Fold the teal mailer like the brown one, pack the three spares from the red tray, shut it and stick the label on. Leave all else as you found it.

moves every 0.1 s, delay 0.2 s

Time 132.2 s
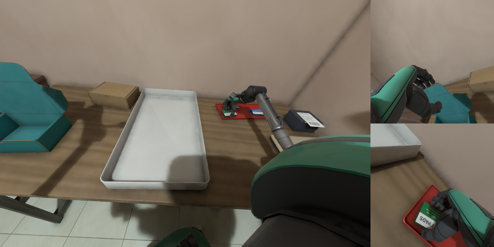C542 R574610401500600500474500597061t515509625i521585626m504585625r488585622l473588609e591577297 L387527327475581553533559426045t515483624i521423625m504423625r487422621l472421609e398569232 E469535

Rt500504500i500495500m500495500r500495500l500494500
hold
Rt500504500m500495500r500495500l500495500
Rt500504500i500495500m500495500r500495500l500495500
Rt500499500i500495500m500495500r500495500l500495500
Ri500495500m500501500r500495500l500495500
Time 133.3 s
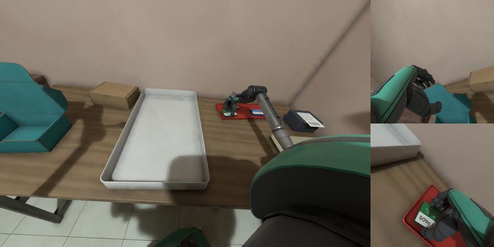C542 R574610401500600500474500597051t515513625i521579626m504579625r487578622l473577609e591577297 L387527327475581553533559426045t515483624i521423625m504423625r487422621l472421609e398569232 E469535

hold
hold
Rt499514498i500492499
hold
hold
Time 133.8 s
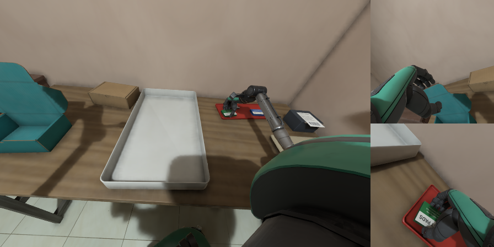C542 R574610401500600500474500597050t516514624i521578626m504578625r487578621l473575609e591577297 L387527327475581553533559426045t515483624i521423625m504423625r487422621l472421609e398569232 E469535

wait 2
R500498500
R500496500
R500493500
R500490499
R500484499
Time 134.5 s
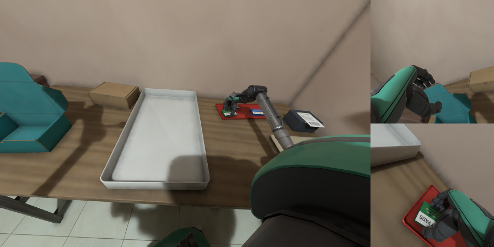C542 R574609401500600500474500597050t515513624i521578625m504578625r487578621l473575609e591577297 L387527327475581553533559426045t515483624i521423625m504423625r487422621l472421609e398569232 E469535

R500476500
R500464500
R500454499
R500459499
R500477500
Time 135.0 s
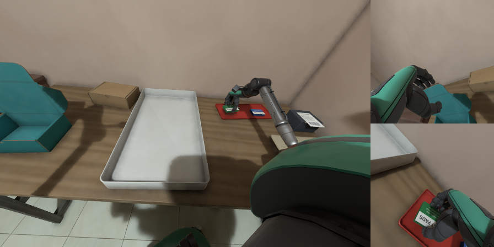C542 R574596401500600500474500597050t515513624i521578625m504578625r487578621l473575609e593572300 L387527327475581553533559426045t515483624i521423625m504423625r487422621l472421609e398569232 E469535

hold
hold
hold
hold
B500502500
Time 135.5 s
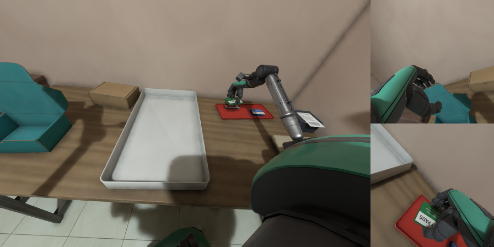C542 R574588401500600500474500597050t515513624i521578625m504578625r487578621l473575609e593570301 L387527327475581553533559426045t515483624i521423625m504423625r487422621l472421609e398569232 E469535

B501509501
B503518501
B506528502
B507538502
B508547503
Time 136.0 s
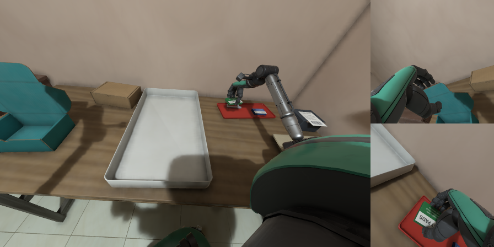C542 R574589401500600500474500597050t515513624i521578625m504578625r487578621l473575609e593570302 L387526327474581553533559426045t515483624i521423625m504423625r487422621l472421609e398569233 E469536

B509553503
B511559503
B512564503
B512568504
B512570505
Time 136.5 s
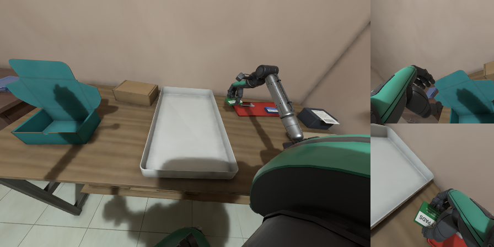C542 R574588401500600500474500597050t515513624i521578625m504578625r487578621l473575609e592570301 L387526327474581553533559426045t515483624i521423625m504423625r487422621l472421609e398569232 E469535

B513571505
B513570504
B512568504
B511565504
B511560503
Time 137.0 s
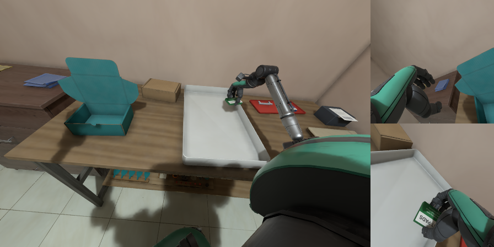C542 R574588401500600500474500597050t515513624i521578625m504578625r487578621l473575609e593570301 L387527327475581553534559426045t515483624i521423625m504423625r487422621l472421609e399569232 E469535

B510554503
B508546503
B507538503
B505529501
B504520501
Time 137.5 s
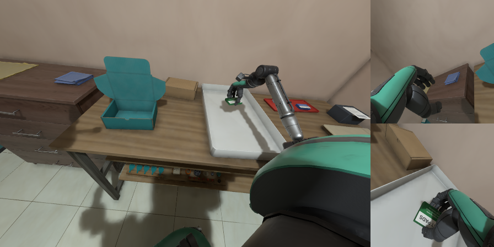C542 R575588402500600500474500597050t515513624i521578625m504578625r487578621l473575609e594570302 L387527327475581553534559426045t515483624i521423625m504423625r487422621l472421609e399569233 E469535

B502510500
hold
hold
hold
hold
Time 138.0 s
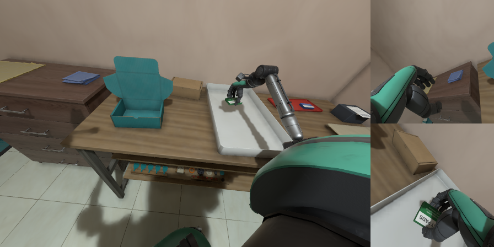C542 R574588401500600500474500597050t515513624i521578625m504578625r487578621l473575609e593570301 L387527327475581553533559426045t515483624i521423625m504423625r487422621l472421609e398569232 E469535

hold
R477496499501501495500
R456494499502502491500
R445493498503502490500
R444493497503502492500
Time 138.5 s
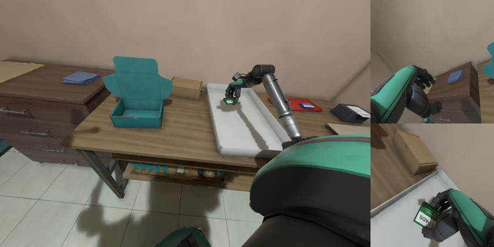C542 R566587401506600501475501597050t515513624i521578625m504578625r487578621l473575609e591570303 L387526327475581553533559426045t515483624i521423625m504423625r487422621l472421609e398569232 E469535

R445494495502502493500
R446494494501502494500
R446495492501502496500
R447495491501502497500
R447496489500502498500
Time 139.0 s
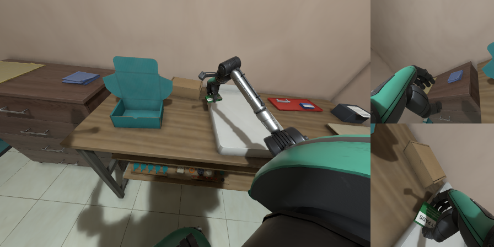C542 R538584399519598504479500598050t515513624i521578625m504578625r487578621l473575609e580570311 L387527327475581553533559426045t515483624i521423625m504423625r487422621l472421609e398569232 E469535

R448497488500502499500
R449498486500502499500
R450499484500502500500
R454500482498502504500
R459501481496502508500
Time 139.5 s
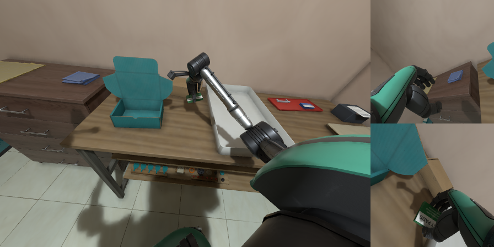C542 R514583394522598503483500599050t515513624i521578625m504578625r487578621l473575609e566572316 L387527327475581553534559426045t515483624i521423625m504423625r487422621l472421609e398569232 E469535

R463502480494502513500
R465503479493502516500
R465503479493502516500
R464503481495503513500
R459503484498503508500
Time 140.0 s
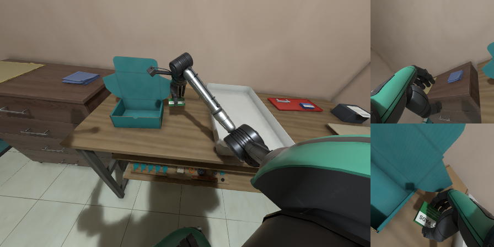C542 R490584382500600493486506599050t515513624i521578625m504578625r487578621l473575609e551577315 L387527327475581553533559426045t515483624i521423625m504423625r487422621l472421609e398569232 E469535

R454502487501503504500
R448501490503503502500
R445501493505503502500
R444501495506502502500
R445501497506502502500e469485502
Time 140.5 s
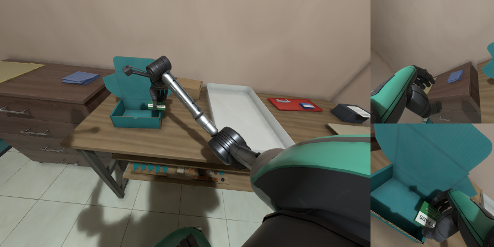C542 R465585376491599495491504600050t515513624i521578625m504578625r487578621l473575609e535577313 L387527327475581553534559426045t515483624i521423625m504423625r487422621l472421609e398569232 E469535

R449501499506502502500e476477507
R456502501506503502500e479477507
R464502502505502502500e478483501
R473506503503501500500e479489497
R481517503499501497500
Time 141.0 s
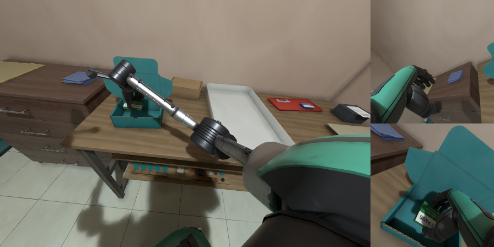C542 R442586376488599505495494600050t515513624i521578625m504578625r487578621l473575609e524569315 L387527327475581553534559426045t515483624i521423625m504423625r487422621l472421609e398569232 E469535

R487531503497501494500
R491539503496500493500
R494540503495500493500
R497530502497500495500
R499519500
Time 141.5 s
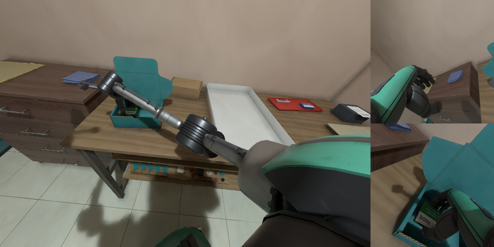C542 R433602377498600500495500600050t515513624i521578625m504578625r487578621l473575609e510564311 L387527327475581553534559426045t515483624i521423625m504423625r487422621l472421609e398569232 E469535

R501512500
R501509500
R500506500
R500504500
hold
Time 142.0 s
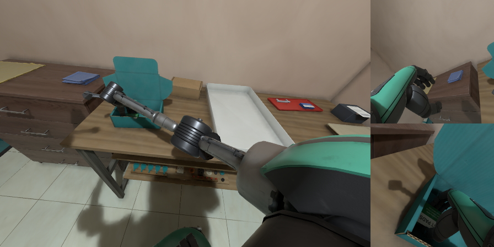C542 R433609377500600500495500600050t515513624i521578625m504578625r487578621l473575609e509564310 L387527327475581553533559426045t515483624i521423625m504423625r487422621l472421609e398569232 E469535

hold
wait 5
R501499500t499507500i500496500m500498500r501499500
R501498500t500501500i500499500m500499500r500499500
Rt500499500i500501500m500501500r500501500l500501500
R500498499t500499500i500502500m500502500r500502500l500502500
